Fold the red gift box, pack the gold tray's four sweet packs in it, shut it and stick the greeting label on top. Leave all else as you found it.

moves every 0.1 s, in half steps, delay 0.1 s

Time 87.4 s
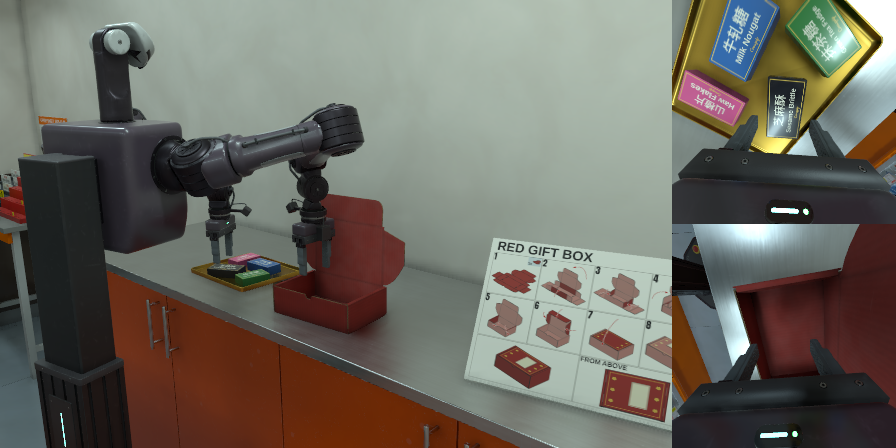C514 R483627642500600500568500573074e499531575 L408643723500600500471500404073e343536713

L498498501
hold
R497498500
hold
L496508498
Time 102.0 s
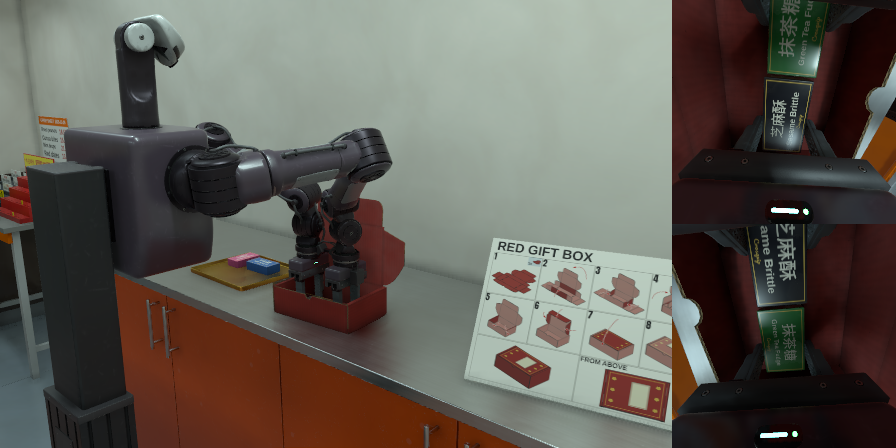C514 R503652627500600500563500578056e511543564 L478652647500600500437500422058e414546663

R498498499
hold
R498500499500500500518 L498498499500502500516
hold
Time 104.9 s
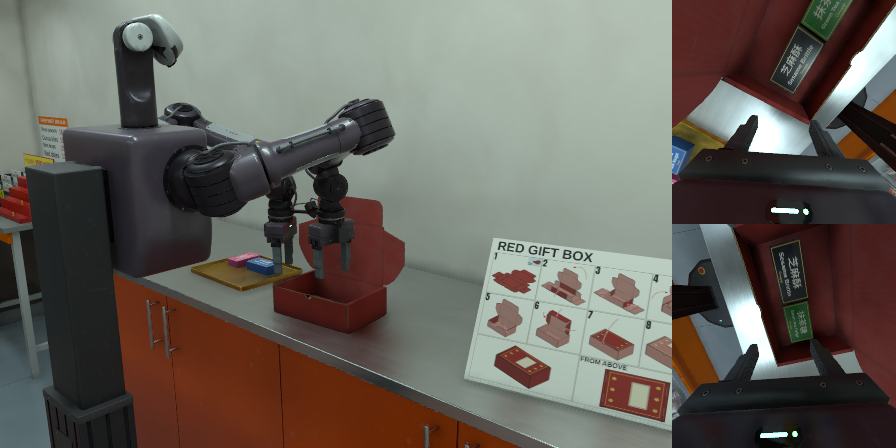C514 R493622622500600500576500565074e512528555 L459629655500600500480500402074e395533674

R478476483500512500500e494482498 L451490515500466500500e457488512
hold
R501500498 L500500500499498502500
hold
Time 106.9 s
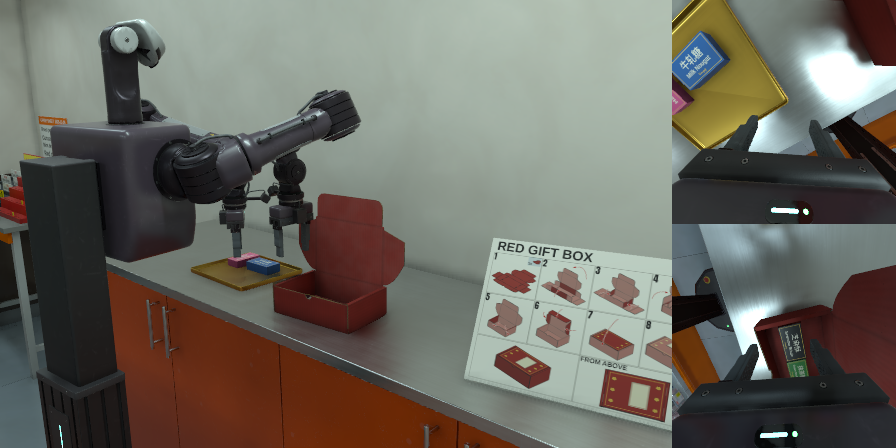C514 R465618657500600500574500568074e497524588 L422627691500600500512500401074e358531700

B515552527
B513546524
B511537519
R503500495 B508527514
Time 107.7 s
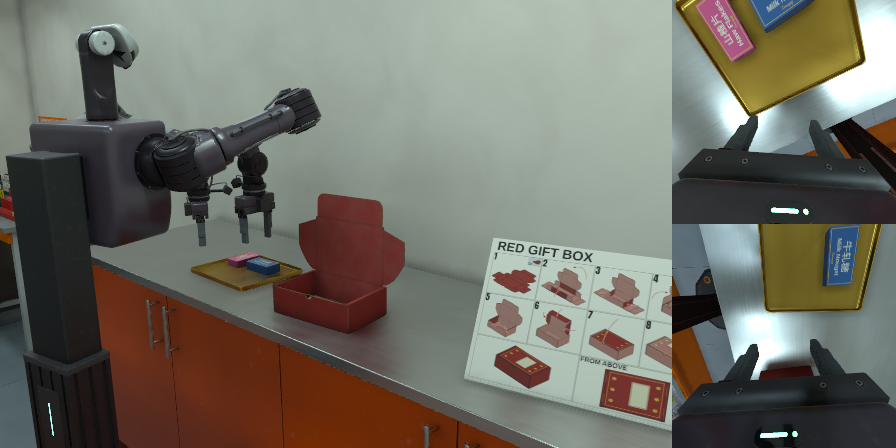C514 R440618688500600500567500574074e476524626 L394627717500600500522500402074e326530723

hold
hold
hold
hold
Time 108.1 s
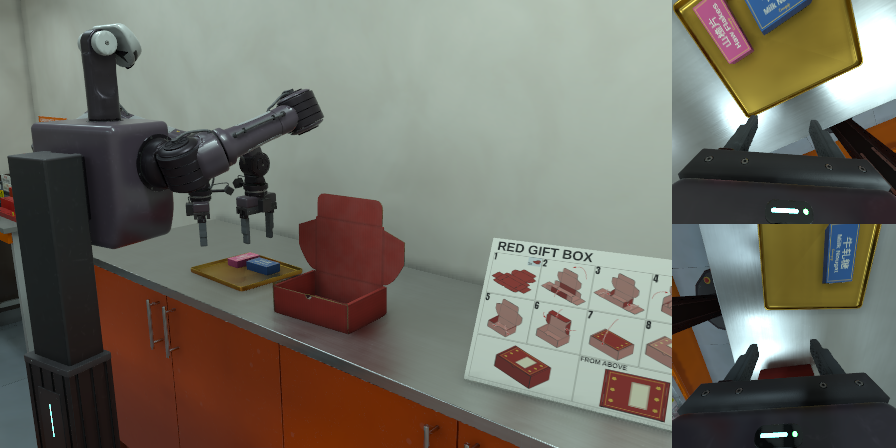C514 R441618687500600500567500574074e476524627 L395627717500600500522500402074e326530723

hold
hold
hold
R498524541 L466498519500516500500
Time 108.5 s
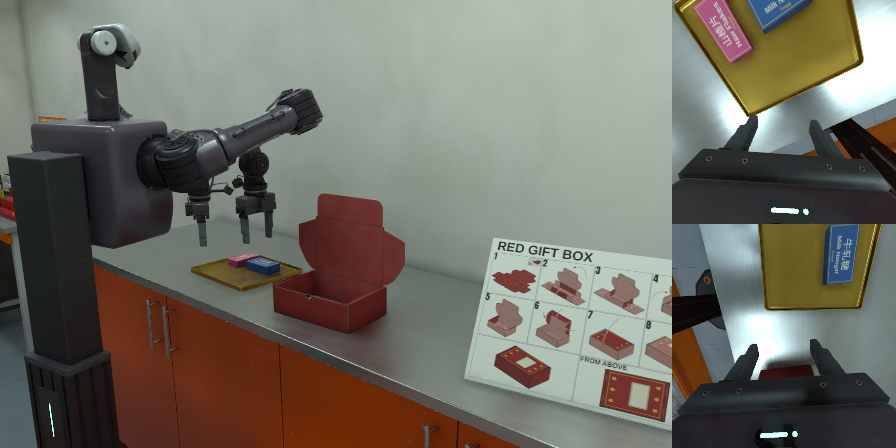C514 R441618687500600500567500574074e476524627 L395627717500600500522500402074e326530723

R498548584500502500500 L431500543500534500500
R495558602 L416500553500540500500
R493556603500502500500 L416500553500540500500e428492493
R495556599502504499500 L420498547500540500500e433494489
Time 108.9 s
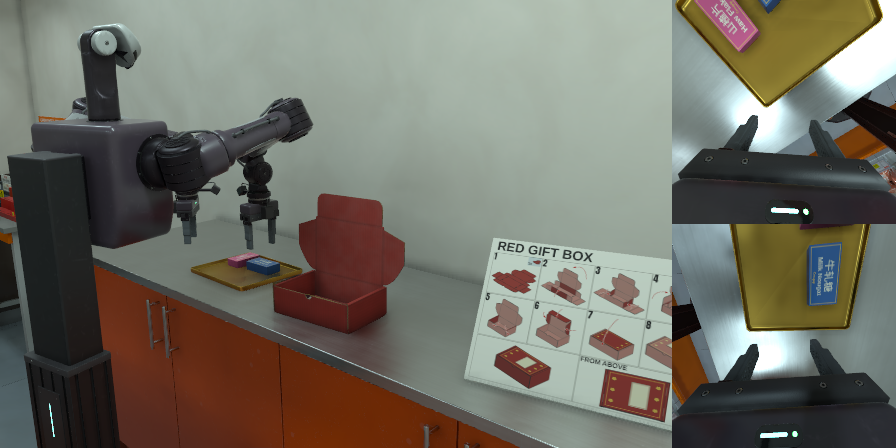C514 R441628705500600499568501573074e469530639 L381627726500600500498500400074e315530723

R499554595 L424496544500540500500e434500488
R500554589503502500500 L423496542501540502500e440500485
R499548579e400556561 L428498543501538502500e450500485
R499528548e429536537 L455500525500524500500
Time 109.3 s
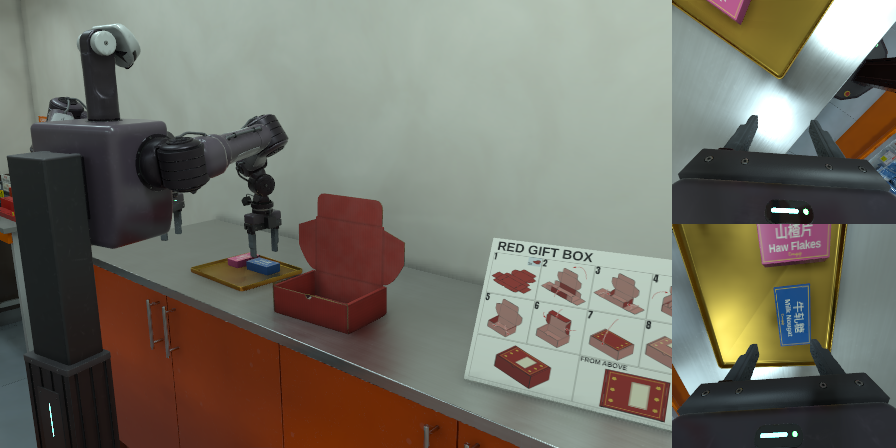C514 R440640726500600499570501572074e453541655 L364627736500600500468500405074e299529720

R500506516
L502496496
hold
R502498496
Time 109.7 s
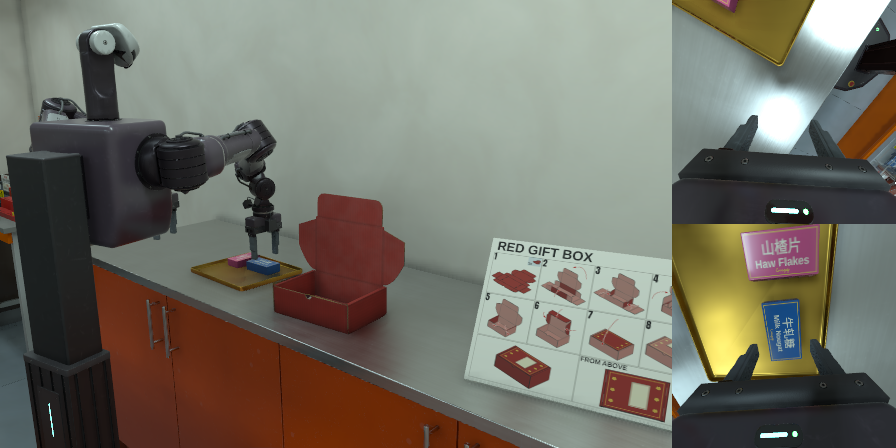C514 R440643730500600500569500572074e445545659 L360627738500600500462500408074e295529718

hold
L498500501
L498500501
hold
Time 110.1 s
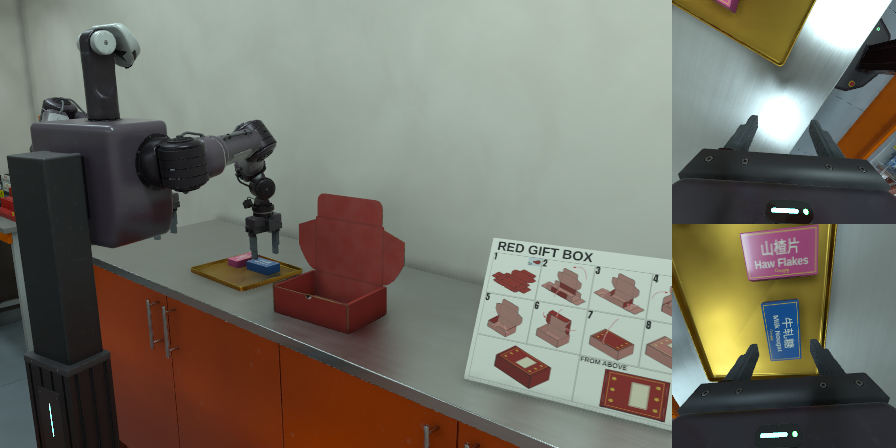C514 R440643730500600500569500572074e445545659 L360627739500600500462500408074e295529718

hold
hold
hold
R499516496
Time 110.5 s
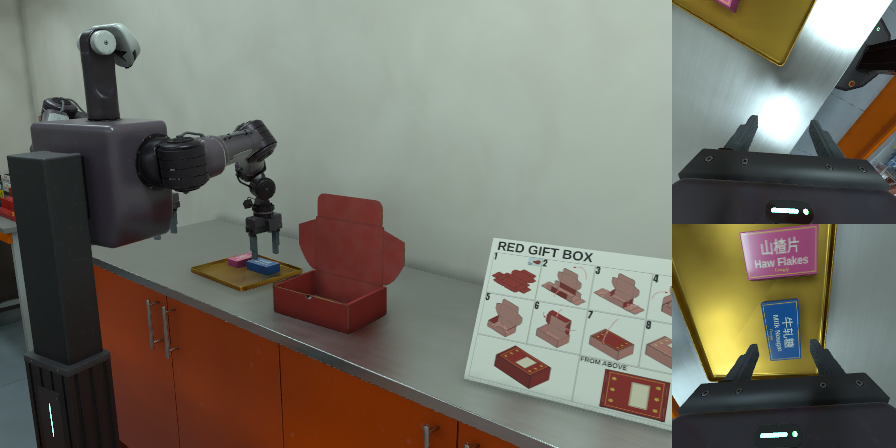C514 R440643730500600500569500572074e445545659 L361627739500600500462500408074e295529718

R499534498
R499542498
R499538498e478544508
R500524494
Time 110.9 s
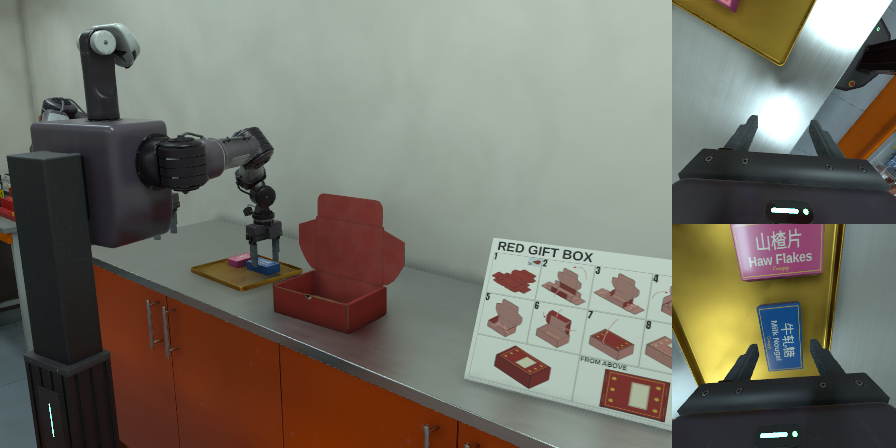C514 R440650731500600500569500572074e443549660 L360627739500600500462500408074e295529718

hold
hold
hold
hold
hold
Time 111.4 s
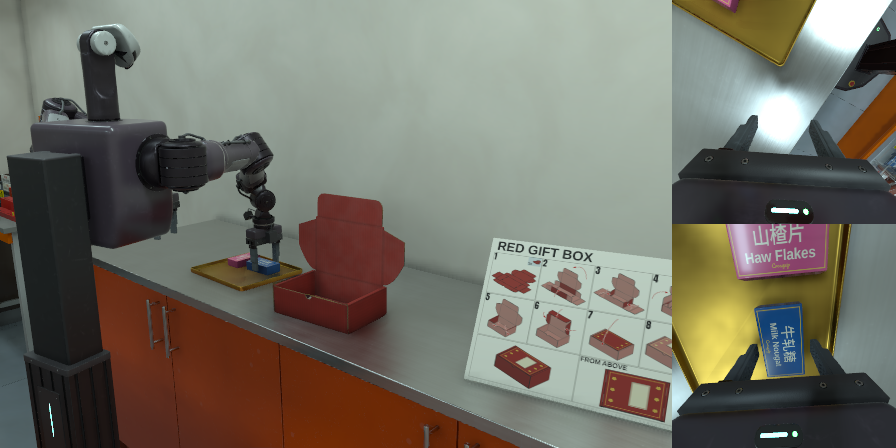C514 R440652731500600500569500572074e442553660 L360627739500600500462500408074e295530718

R502500496
R503500495
hold
hold
hold
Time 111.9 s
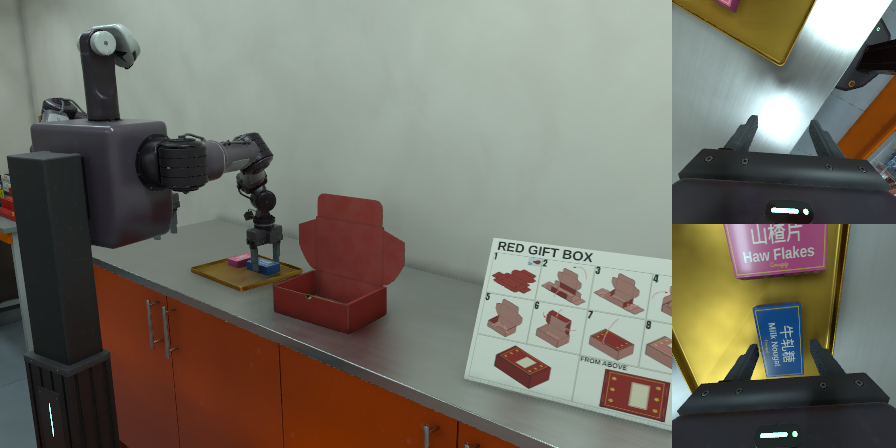C514 R441652731500600500569500572074e442553660 L360627739500600500462500408074e295530718

R500498494500500500477
hold
R500498494
hold
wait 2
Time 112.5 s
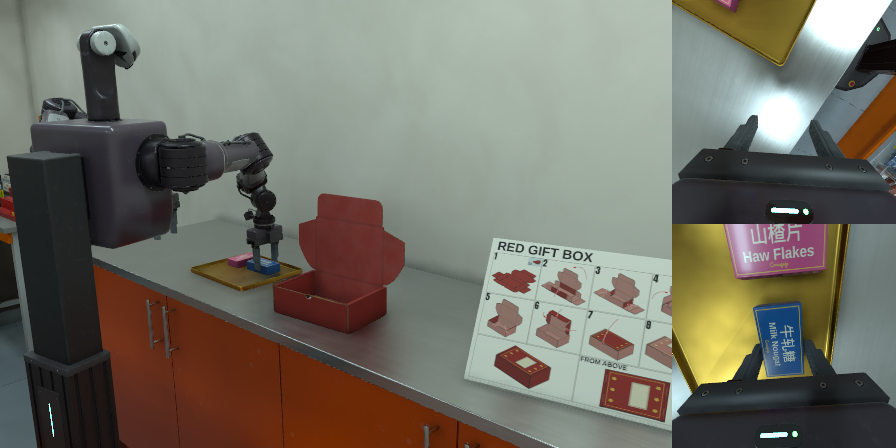C514 R441652731500600500569500572055e442553660 L360627739500600500462500408074e295530718

hold
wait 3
R500486494
R500472494
R500448494
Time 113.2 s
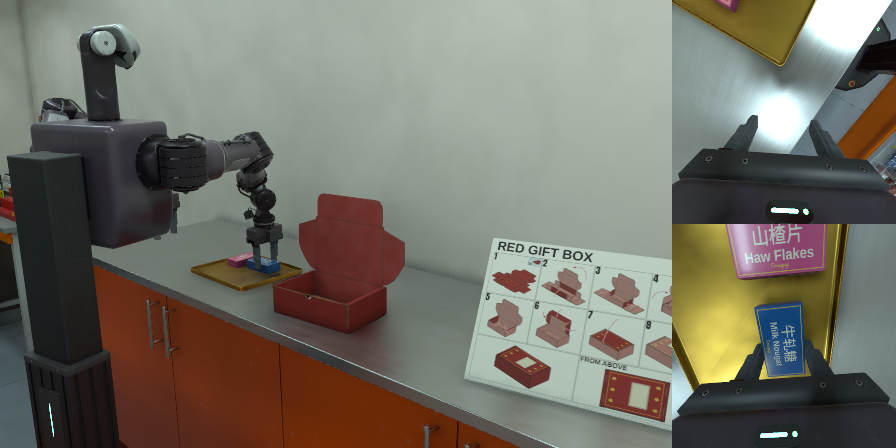C514 R441651731500600500569500572055e442552660 L361627739500600500462500408074e295530718

R503434485 L506498498501496502500
R514440449497502497500 L532506504501480502500
R527458409496504495500 L562514508500462500500
R527466390498502494500 L579518509500454500500
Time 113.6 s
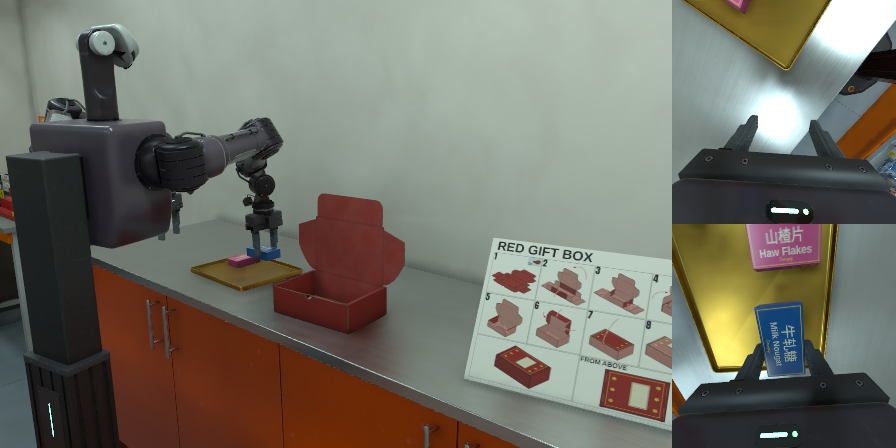C514 R442639724502600499570499571055e450543656 L365629740500600500472500404074e298530719

R521466385498502494500 L580518511502454499500
R515468385500502494500 L576518512502454499500
R515470388502500493500 L570518511500454500500
R523472388502498493500 L572518510500454500500e583520505
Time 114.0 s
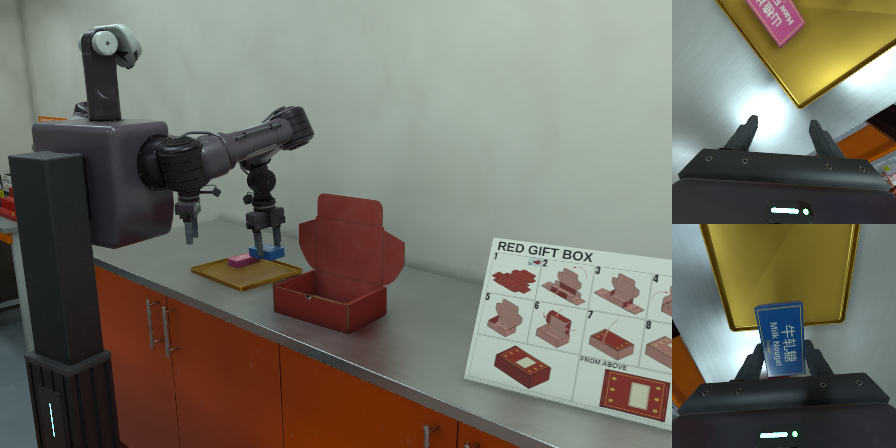C514 R447632700507600500571495570055e470535640 L382633743500600500507500400074e314533724

R534474389503498495500e551472412 L576518512502454499500e585522498
R543478390e545474404 L576518512502454499500
R548480393502498499500e539486398 L576518512502454499500
R555486398500496500500e537498387 L574518513502454499500
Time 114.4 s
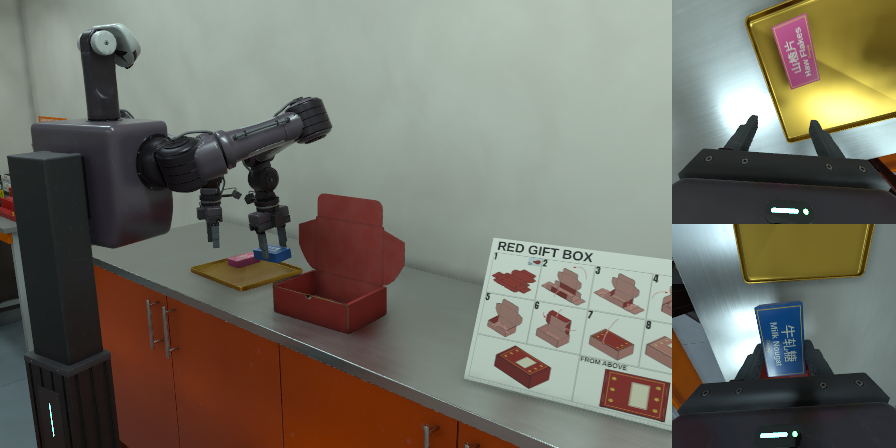C514 R455627676510599503570491571055e482529619 L399637746500600500542500409074e332538724

R560492401498496504500 L571518513500454500500
R567502412496496514500 L571518513500454500500
R567512424494496518500 L566518512502458499500
R542510454495498512500 L541510507502474499500
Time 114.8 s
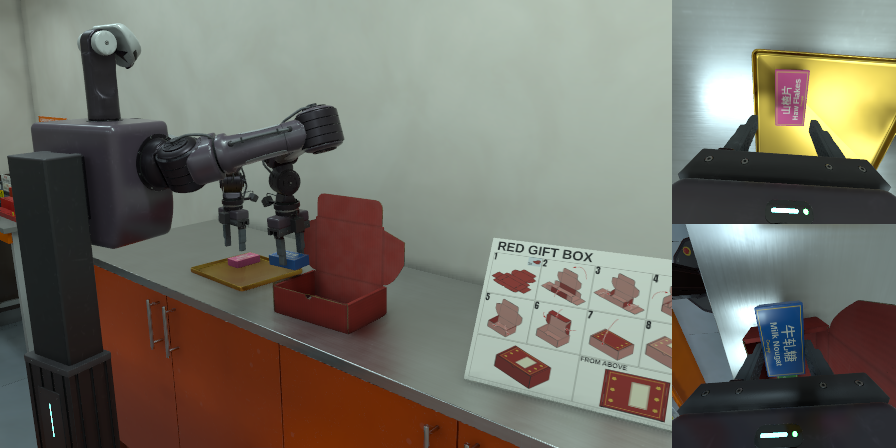C514 R469626656503600502568497574055e488532592 L415642749499600499570500429074e350546719

R511502485
hold
hold
hold
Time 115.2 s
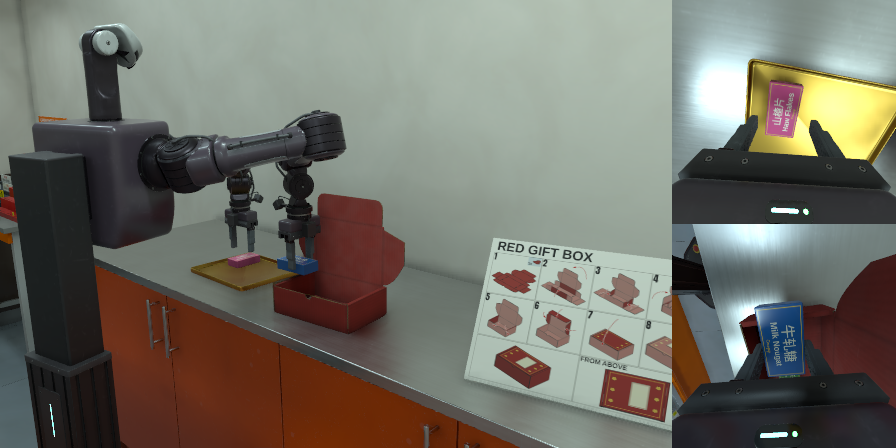C514 R473627653500600500567500574055e489535585 L419643750500600500576500434074e357549716

hold
L501498492
R500498500
L495498497
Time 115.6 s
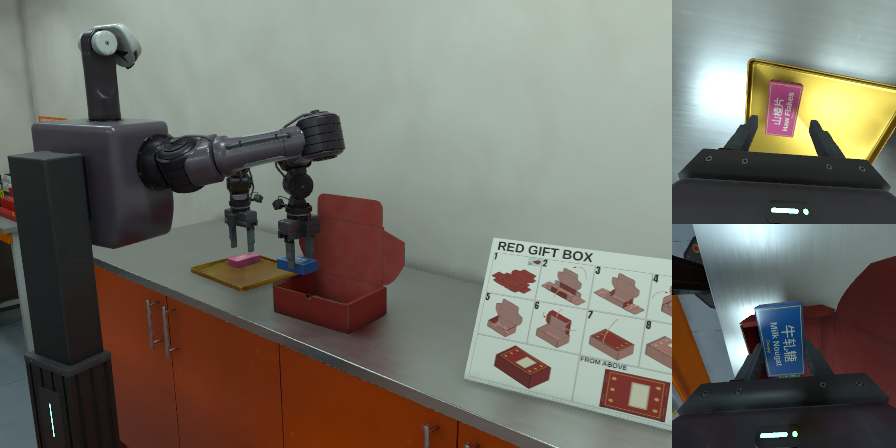C514 R473627653500600500567500574055e489535585 L419643750500600500575500434074e357549716

hold
hold
R496498498
L496508495
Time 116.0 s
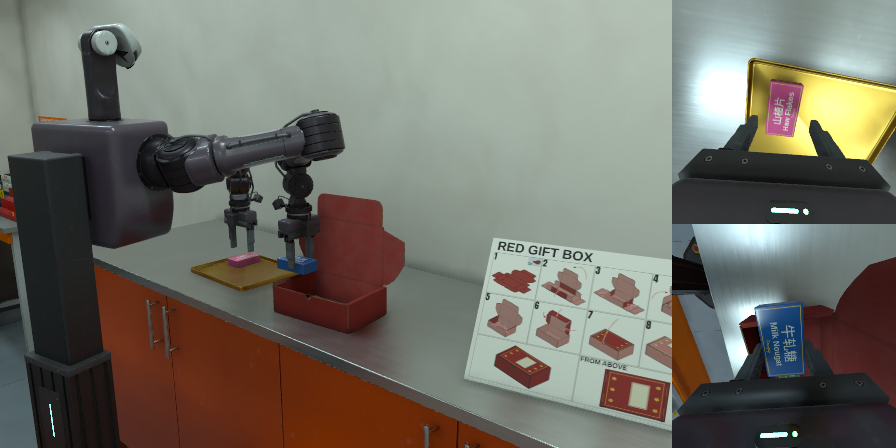C514 R473627653500600500567500574055e489535585 L419643750500600500575500434074e356549716

L493526495500504500500
L490538498500508500500
L490542501502508499500
L489532499
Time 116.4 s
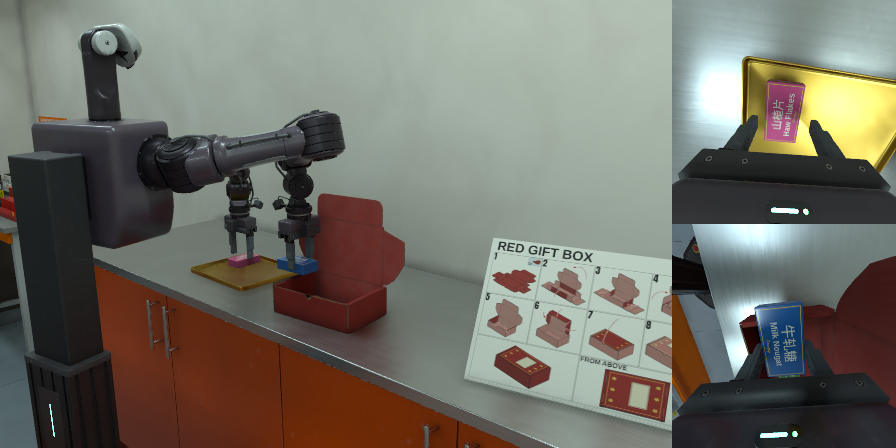C514 R473627653500600500567500574055e489535585 L418649750500600500573500431074e357551716

L492514499500502500500
hold
hold
hold
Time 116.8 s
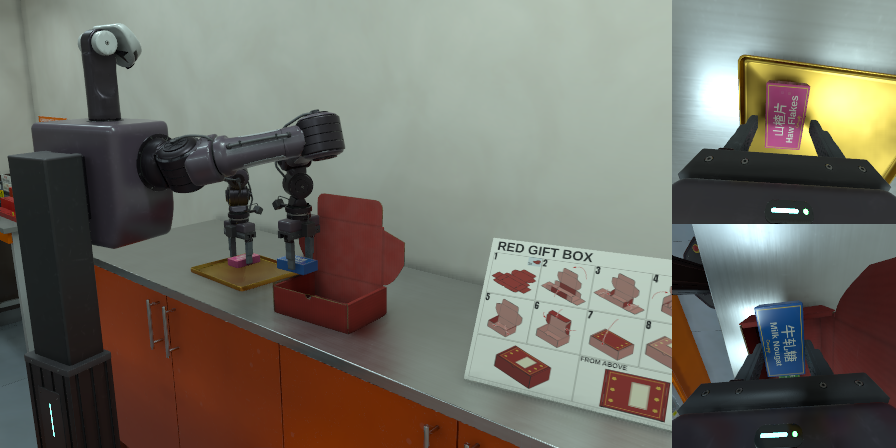C514 R473627653500600500567500574055e489535585 L418652750500600500572500430074e357554716

hold
hold
L493498501
L493498501
hold
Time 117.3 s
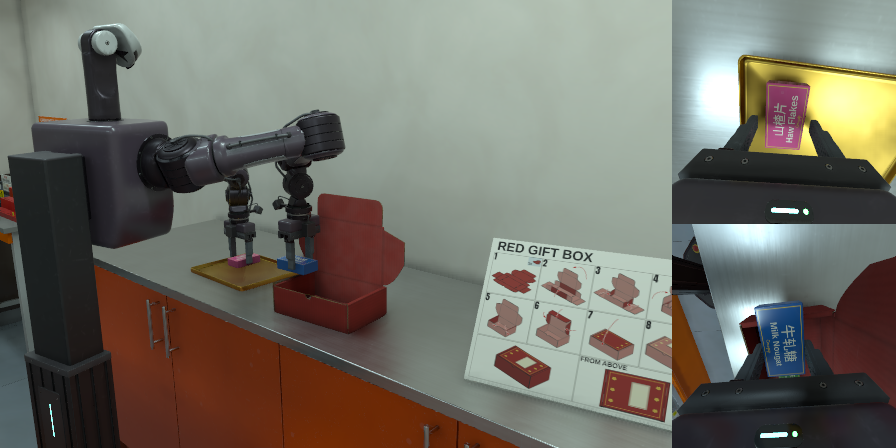C514 R473627653500600500567500574055e489535585 L417652750500600500572500430074e357554716

hold
L496498498500500500474
hold
hold
hold
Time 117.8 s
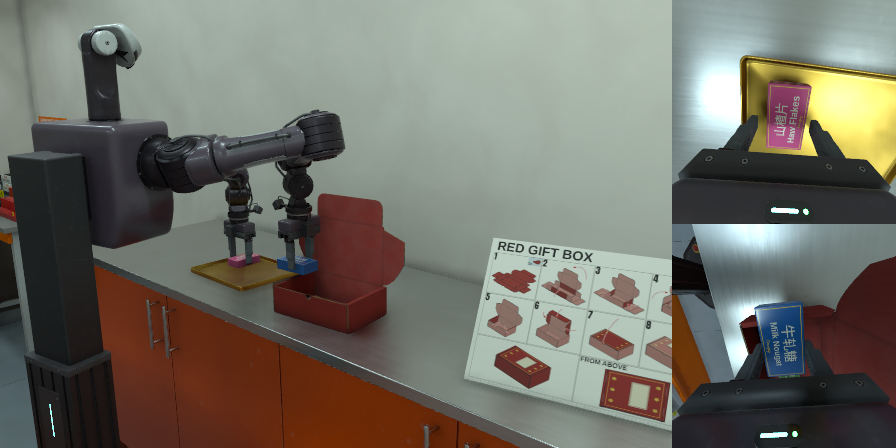C514 R473627653500600500567500574055e489535585 L417652750499600500572500430074e357554716

hold
hold
hold
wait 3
L495488497
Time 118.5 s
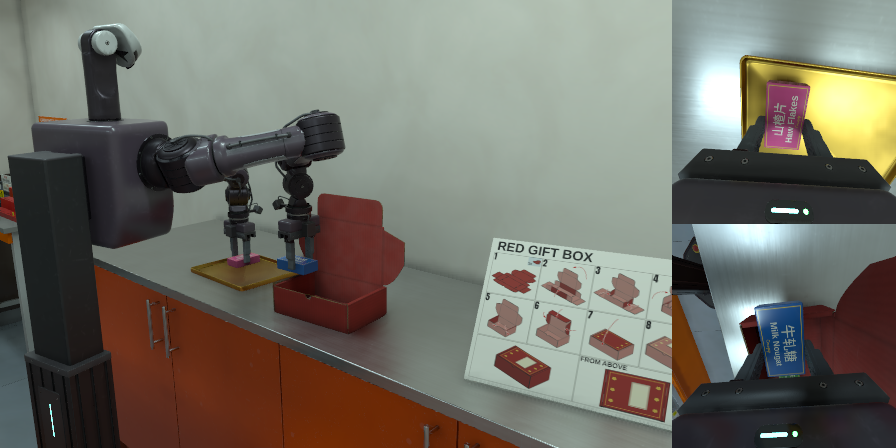C514 R473627653500600500567500574055e489535585 L417652750499600500572500430052e357554716

L495472497
L496448498
R493496501 L492432497500506500500
R472488513500496500500 L472432482500538500500e462442517
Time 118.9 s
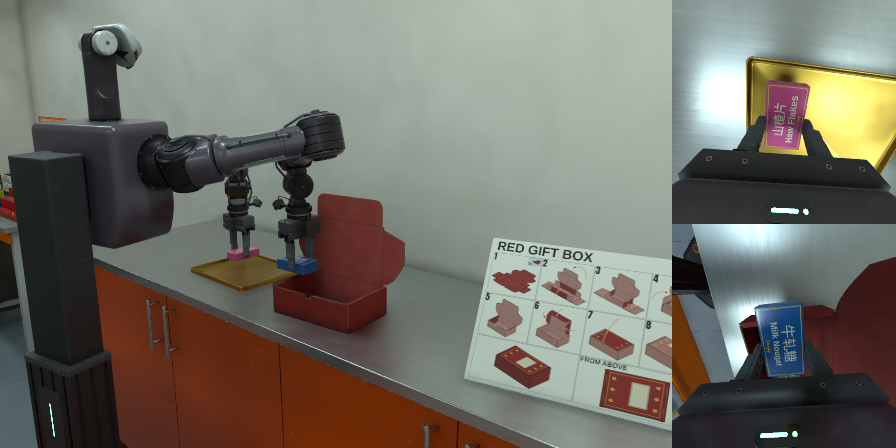C514 R473627653500600500567500574055e489535585 L417644750500600500571500430052e355551717

R450480527500490500500e496478548 L450444466500572500500
R438476535500488500500e494474558 L436448462500586500500
R437476538500490500500e492480562 L436448462497590500500
R439480536500490500500e491480560 L438448461498590501500
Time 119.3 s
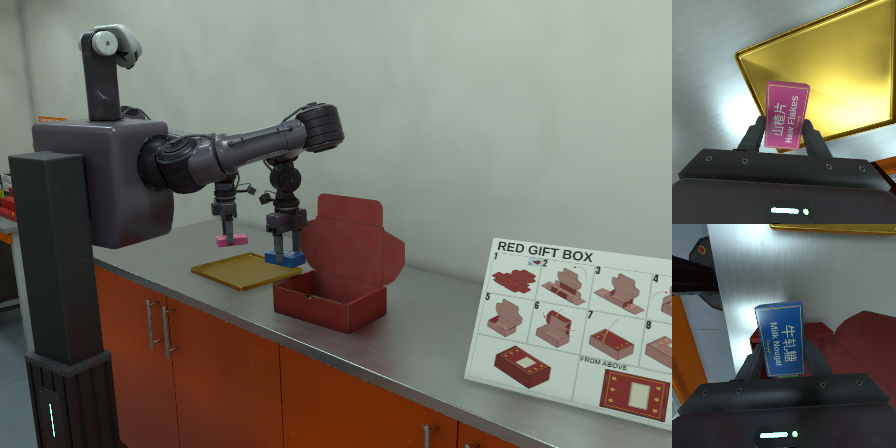C514 R463624659500600500562500578055e488531593 L407632744500600501526501404052e342537721

R442480534501488502500e485480560 L442448460500590500500
R442478534501488502500 L441446458500590500500
R446478533500490500500 L445450460498584501500
R464486520500494500500 L464470476498552501500
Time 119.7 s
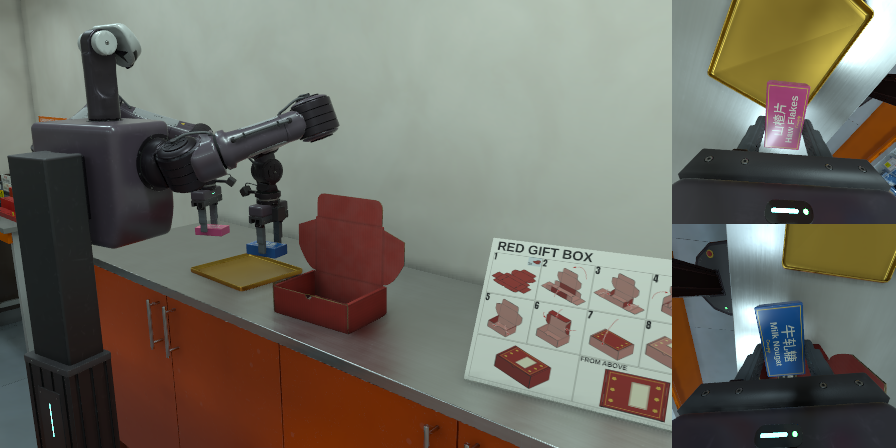C514 R450619667500600500555500583055e485527605 L395621735501600500460501408052e327525721

hold
hold
hold
hold
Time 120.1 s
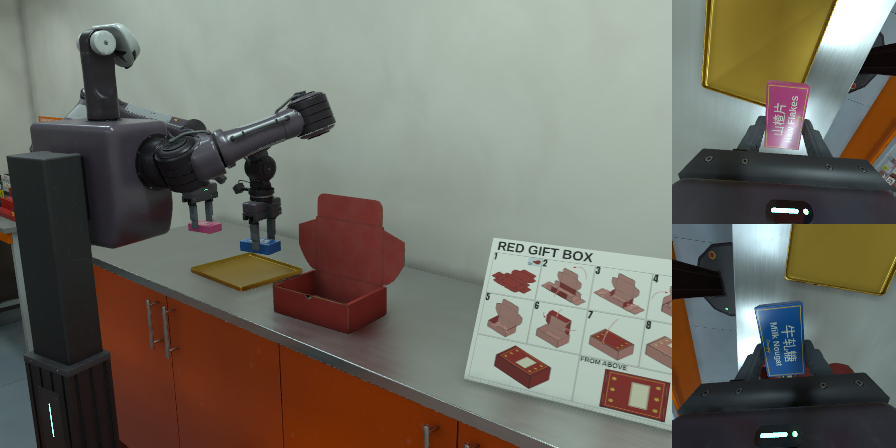C514 R447618669500600500554500584055e484526609 L392619734500600500446500416052e323522720

R496498495 L497496497
L497496497
L499496496
hold
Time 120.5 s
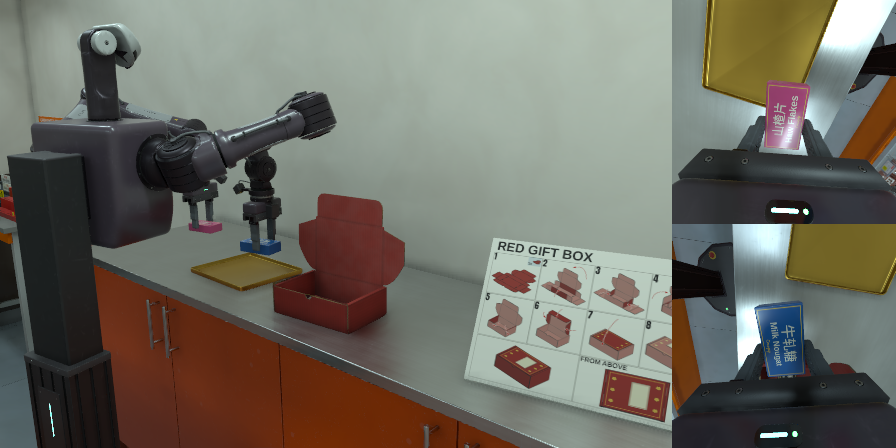C514 R447619669500600500554500584055e484526609 L392618733500600500447500415052e323522720

hold
hold
L499498498
B499498500
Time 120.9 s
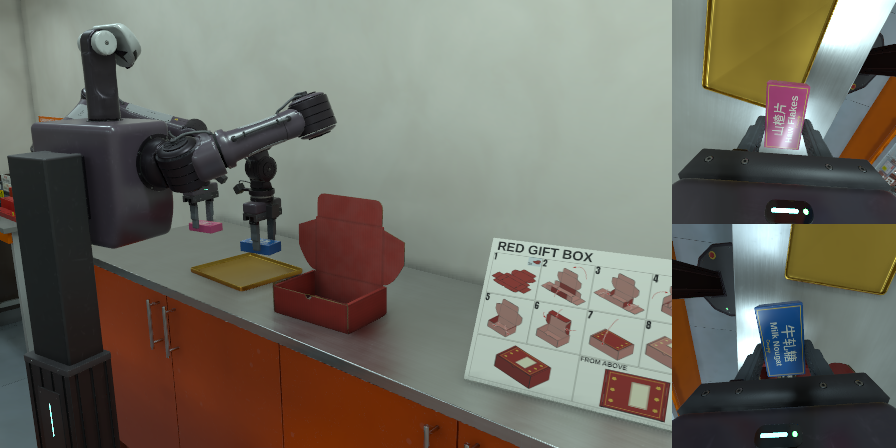C514 R447619669500600500554500584055e484526609 L392618733500600500447500415052e323522720

B497491498
B494481496
B491471494
B488462492
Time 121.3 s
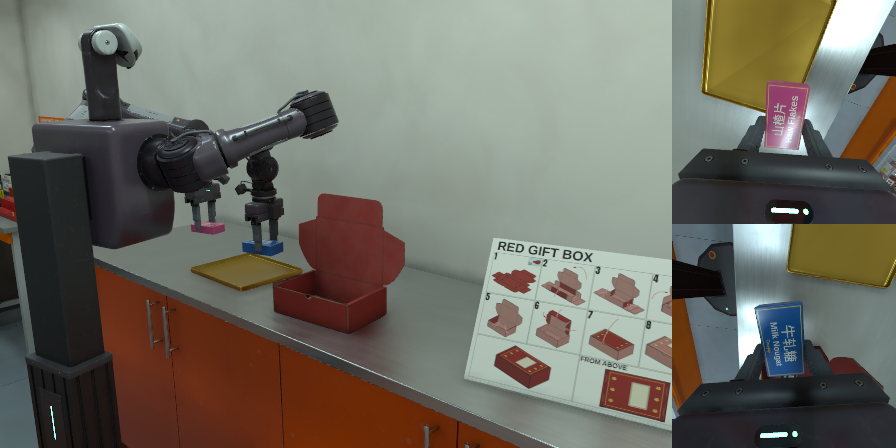C514 R450618665500600499554500584055e487526605 L395619730501600499446500416052e326522717

B485454489
R503498495 B483449488
B482444488
B481441488
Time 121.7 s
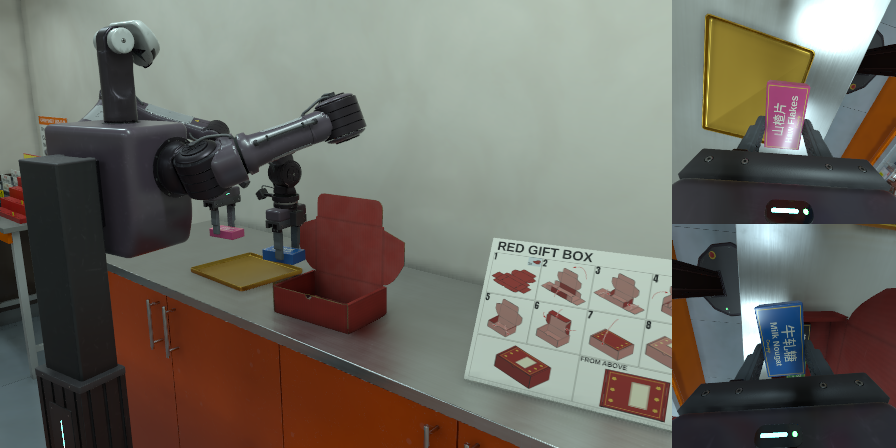C514 R467619644499600500557500582055e500526585 L415618710500600500443500418052e342522703

B480440487
B480441487
B482443487
B483447488
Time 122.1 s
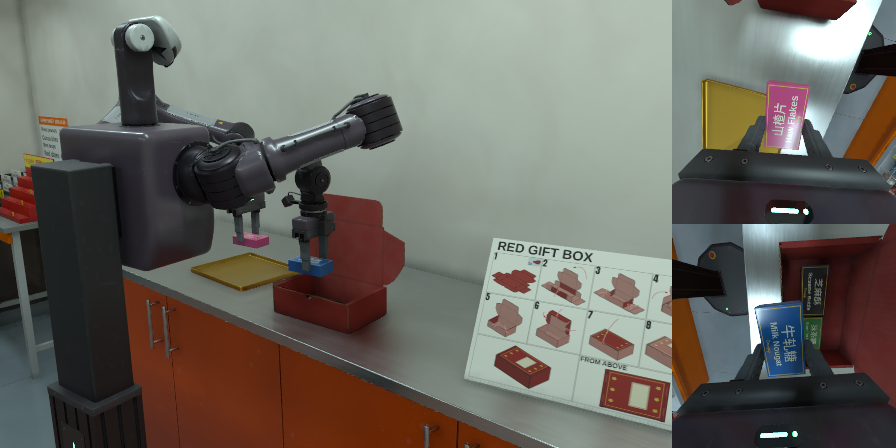C514 R486619618500600500560500580055e516526559 L436618687500600500440500420052e363522682

B484452489
B487459491
B490467493
B492477495
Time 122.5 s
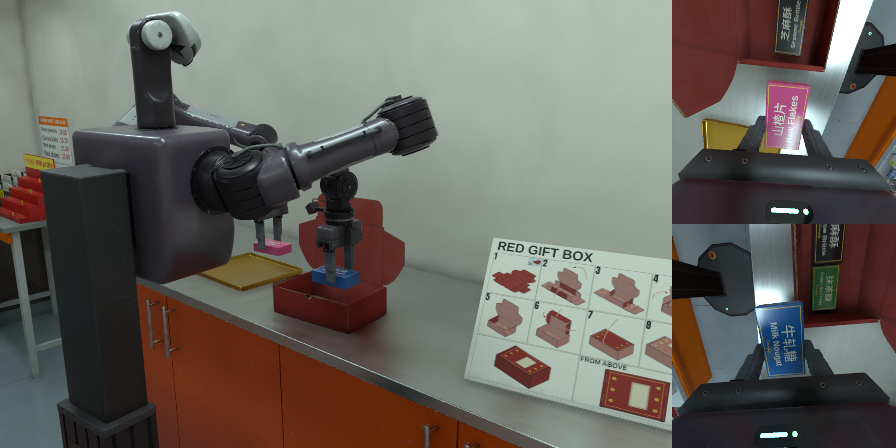C514 R500619597499600500563500578055e528526537 L452618667500600500438500422052e380522664

B495486497
hold
hold
hold
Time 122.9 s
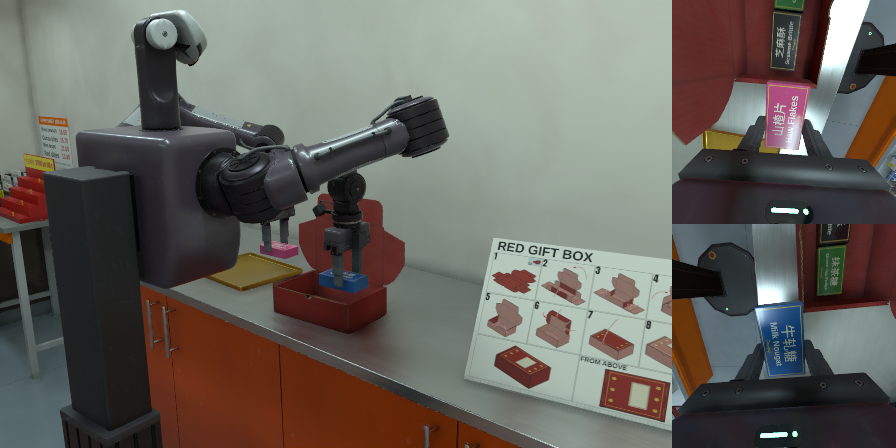C514 R503619592499600500563500577055e532526530 L456618663500600500437500422052e385522658

hold
hold
R499512540 L530510473
R498526588 L558526455
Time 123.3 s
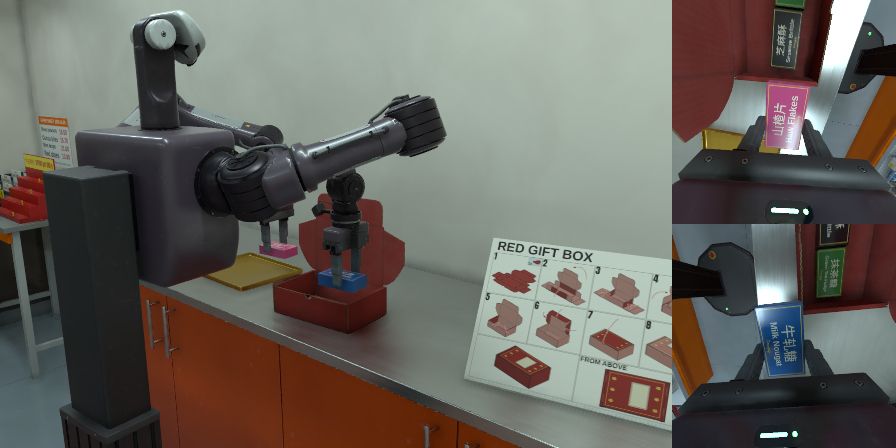C514 R503619594500600500563500577055e532526529 L456618663500600500437500422052e385522659

R498534608 L568536454
R497534609 L568536456
R494532606e457518596 L566532452
R492528597504498498500 L559528451501500499500
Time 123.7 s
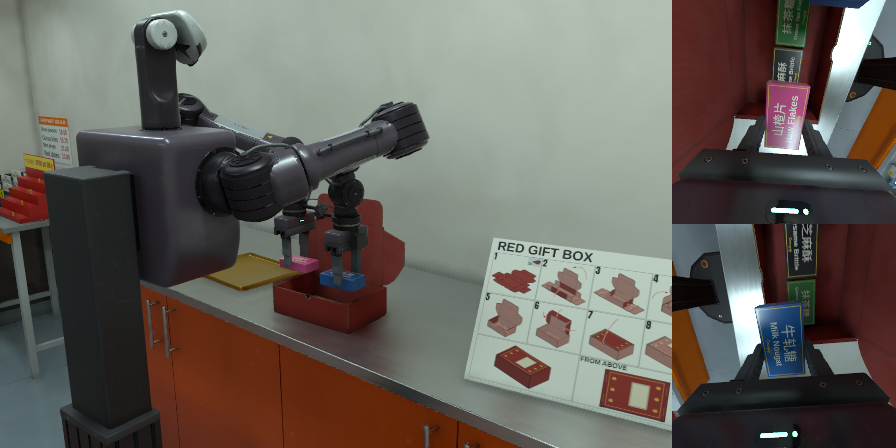C514 R503627617499600499563501577055e527529550 L471626653499600499437499422052e400527656

R495514558 L536514468
R498502517 L511502485
Le507496495
hold
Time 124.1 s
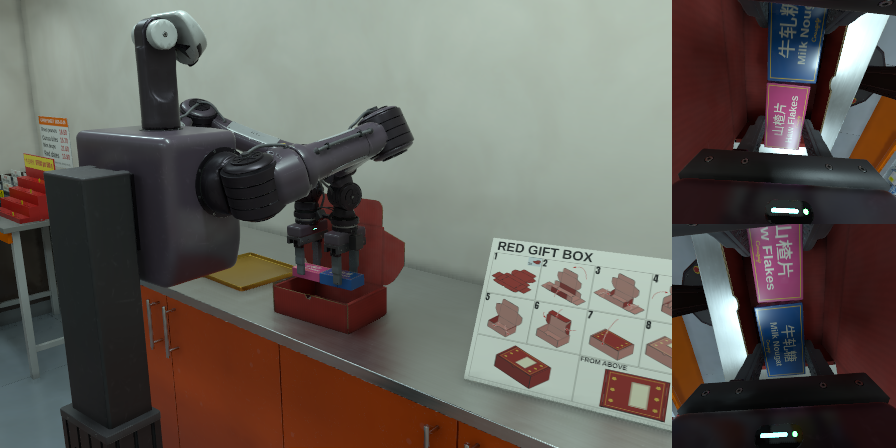C514 R502630628500600501563500578055e521532561 L478629647500600500437500422052e409530653

hold
hold
hold
R497498500 L497500500
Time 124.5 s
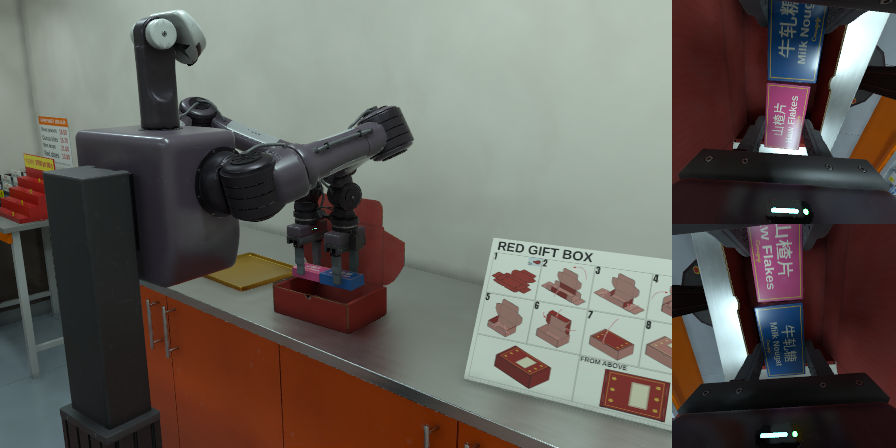C514 R502630628500600501563499578055e521532561 L478629648500600500437500422052e410529653

L499500501
hold
hold
hold
R497526497 L497526497
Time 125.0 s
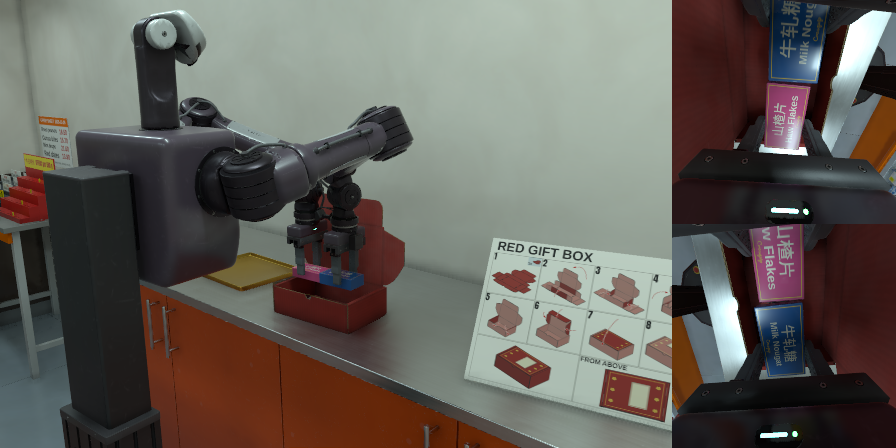C514 R502630628500600501563499578055e521532561 L478630648500600500437500422052e410529653

R497554497 L494552497
R497566497 L493564499
R497558500 L494560500
R494542497500500500500 L496542499
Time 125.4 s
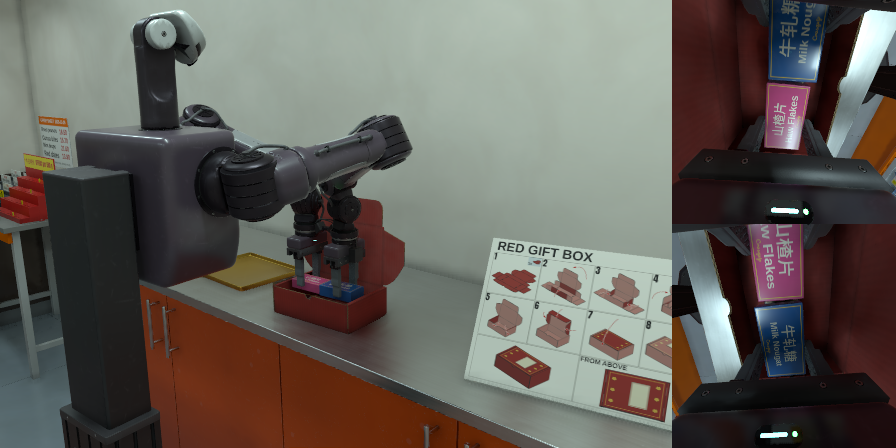C514 R502639628500600500563500578055e521537563 L478639648500600500437500422052e411535653

R497522497 L497520497
L497506497
R497498497
hold
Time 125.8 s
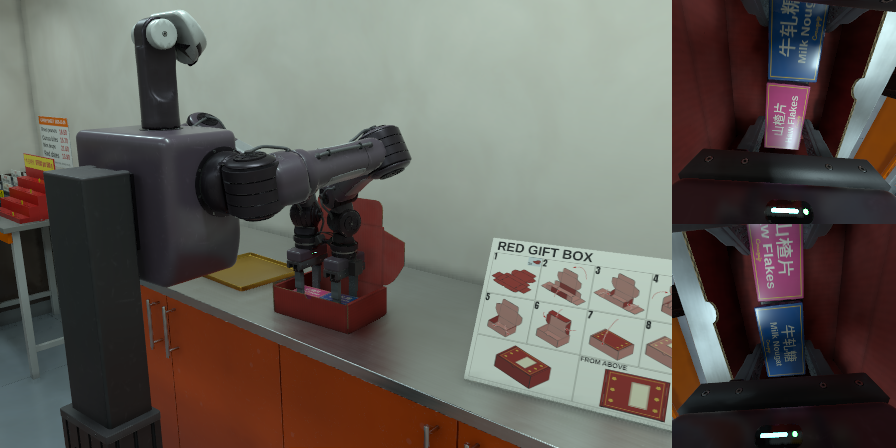C514 R502646628500600500563500578055e520541565 L477646648500600500437500422052e412539654

hold
R499500499500500500519 L499500499500500500522
hold
L497498497
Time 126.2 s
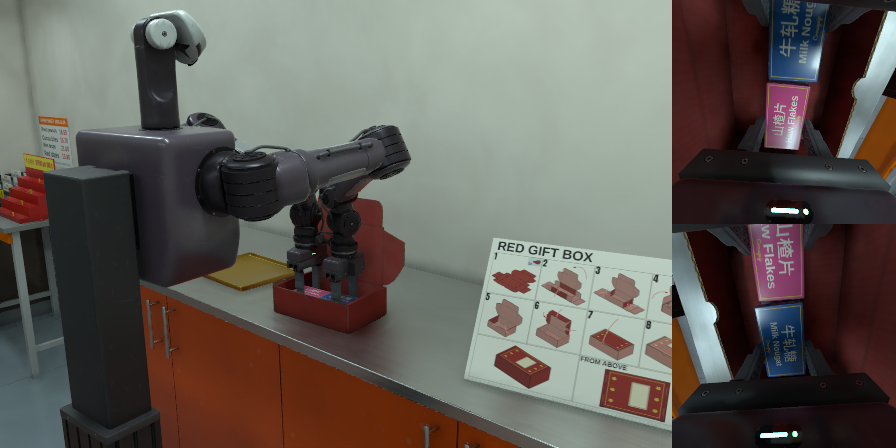C514 R502646628500600500563500578055e520541565 L477646648500600500437500422052e412539654

hold
R500498497
hold
hold
hold
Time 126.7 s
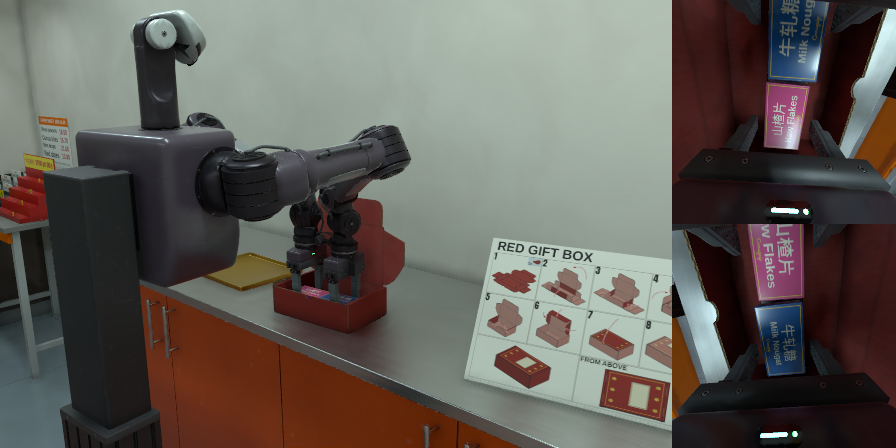C514 R502646628500600500563500578074e520541565 L477646648500600500437500422074e412539654

R499444499500500500496e498468496 L499446499500500500496e496468496
R500398497503494500500e502440483 L497400500501506499500e481440496
R512410492513468495500 L492412512508534488500e458442507
R525452488522438491500 L485452522513564480500e443460515
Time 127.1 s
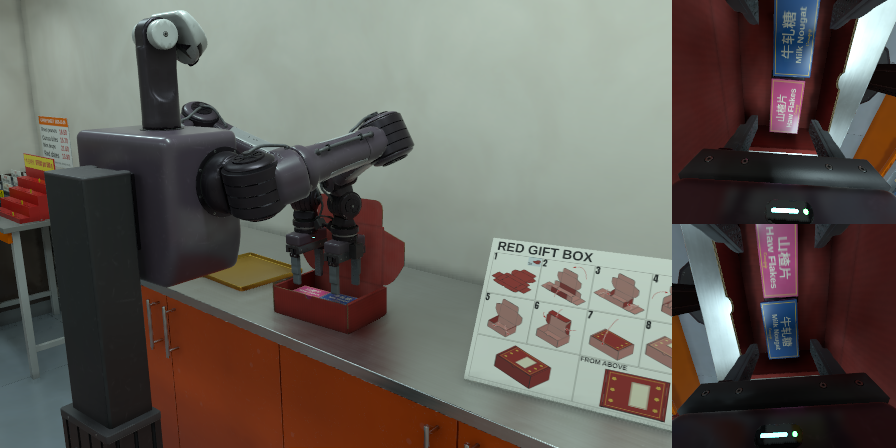C514 R503633628500600503559498581074e521534562 L478633649502600501433502426069e410532653

R532470492528422488500 L484470529519576477500e433466517
R535474494529422483500 L486472533522578477500e433468514
R535472492526424478500 L486472533526578478500
R534470490526424472500 L484472529532576480500e423500519
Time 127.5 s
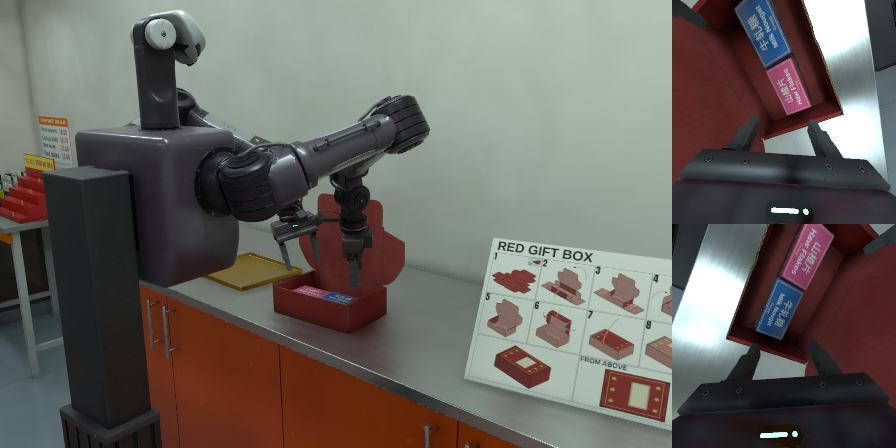C514 R510626626504597524505476597070e527526547 L474626656522597509406524475070e395523657

R531470490526424469500e527508421 L483470528536574482500e414524522
R531470490526426466500e531534414 L483468530540574483500e410536520
R534470490524430462500e525536417 L483470530543570486500e416534512
R534470490524432457500e517532420 L486470530546568485500e418530503
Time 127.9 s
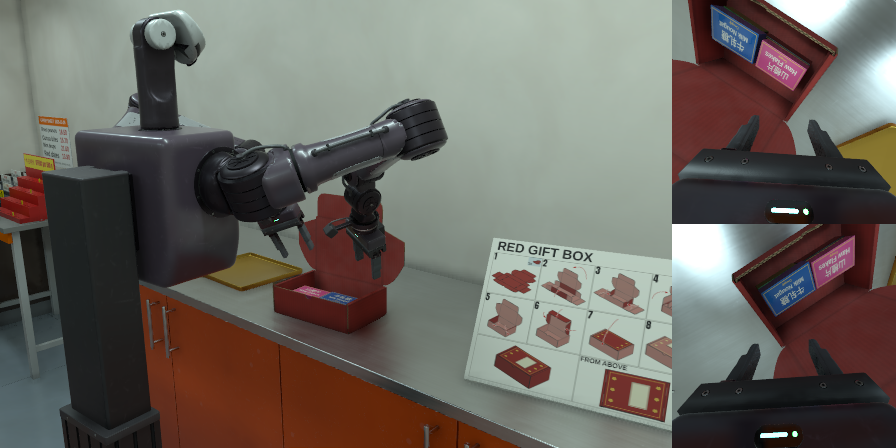C514 R517620625507589545446465577070e533527530 L471620662543589517414534537070e376526661

R532470492522436455500e508526426 L484472529549564488500e422530499
R531470490521440454500e506534426 L483470528551560490500e423534494
R529470489519444450500e500534429 L484470526552556491500e430538493
R526474489518450451500e498530438 L485474525551548492500e437536488
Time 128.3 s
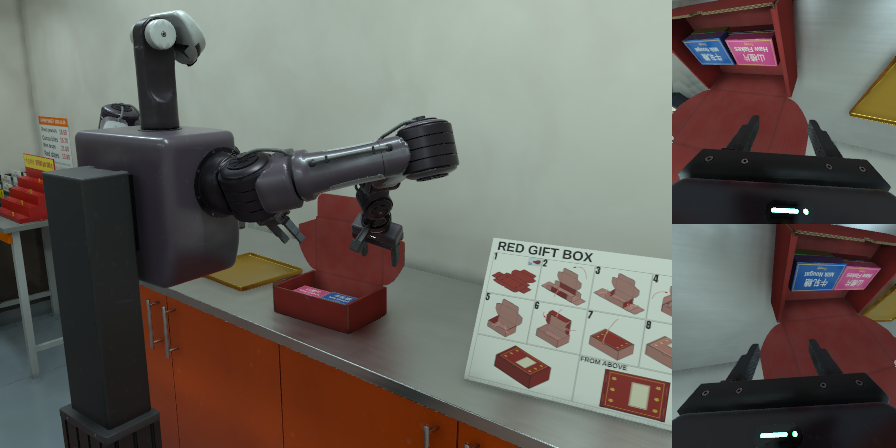C514 R525613623510577563409482537070e535534512 L468613669560577524445518581070e358532661

R515484495512470470500e497520465 L491484513531530496500e466524493
L496494504
hold
R500500500500500500500 L500502500500500500500
